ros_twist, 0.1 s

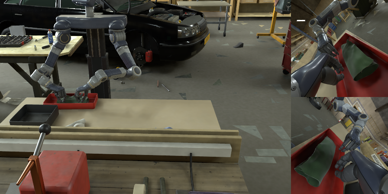R 448 -152 875, 16 20 -97, 0 98 21, 5, tips 15 37 125, 24 57 126, 6 57 126, -10 40 66, -21 39 59. L 442 -20 875, 16 -21 -96, 1 98 -21, 5, tips 15 -37 125, 24 -56 125, 6 -57 126, -10 -40 66, -21 -39 60. Base. Camera 2220 527 1744, -90 -5 -43, -5 100 -1

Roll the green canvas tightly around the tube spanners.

right_twist: {linear: {x: 0.005, y: 0.015, z: -0.022}, angular: {x: -0.14, y: -0.08, z: -0.04}}
right_gripper: {position: 0.004}
right_thumb: {thumb_x: 0.000, thumb_y: 0.000, thumb_z: 0.000}
right_index: {index_x: 0.000, index_y: 0.000, index_z: 0.000}
right_middle: {middle_x: 0.000, middle_y: 0.000, middle_z: 0.000}
right_ring: {ring_x: 0.000, ring_y: 0.000, ring_z: 0.000}
right_little: {little_x: 0.000, little_y: 0.000, little_z: 0.000}
left_twist: {linear: {x: 0.006, y: -0.011, z: -0.020}, angular: {x: 0.16, y: -0.04, z: 0.04}}
left_gripper: {position: 0.005}
left_thumb: {thumb_x: 0.000, thumb_y: 0.000, thumb_z: 0.000}
left_index: {index_x: 0.000, index_y: 0.000, index_z: 0.000}
left_middle: {middle_x: 0.000, middle_y: 0.000, middle_z: 0.000}
left_ring: {ring_x: 0.000, ring_y: 0.000, ring_z: 0.000}
left_little: {little_x: 0.000, little_y: 0.000, little_z: 0.000}
cmd_vel: {linear: {x: 0.000, y: 0.000}, angular: {z: 0.00}}
